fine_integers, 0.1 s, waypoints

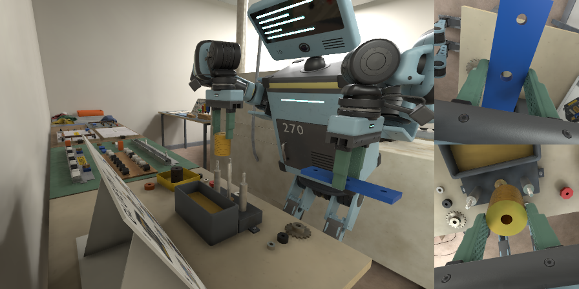R 486 -21 249, 0 0 -100, 1 -100 0, 48. L 438 301 207, 2 -1 -100, 100 -2 2, 44. Base. Camera 874 472 369, -58 -78 -24, -80 59 2
48637,-2121,24902,-31399,-121,42,4753,43806,30113,20716,22298,21859,57,4389,0,0,0

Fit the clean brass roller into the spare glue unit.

47197,-348,25073,-31394,-143,86,3673,43783,30109,20984,22295,21883,-120,3290,0,6,0
